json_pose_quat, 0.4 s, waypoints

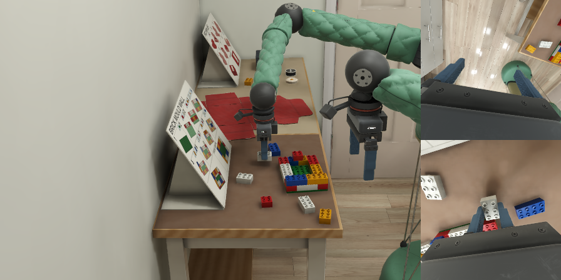R 723 30 43, 0 0 -100, -8 -100 0, 30. L 562 612 311, 0 0 -100, 0 -100 0, 110. Camera 870 1673 894, 2 -90 -43, -100 1 -6
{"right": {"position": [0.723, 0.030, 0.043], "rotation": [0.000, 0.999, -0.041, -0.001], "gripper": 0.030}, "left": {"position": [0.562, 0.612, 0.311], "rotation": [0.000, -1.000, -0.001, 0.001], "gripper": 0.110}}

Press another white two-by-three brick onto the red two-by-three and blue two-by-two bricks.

{"right": {"position": [0.657, 0.048, 0.075], "rotation": [0.001, 1.000, 0.006, 0.001], "gripper": 0.000}, "left": {"position": [0.560, 0.613, 0.312], "rotation": [0.001, -1.000, -0.001, 0.000]}}
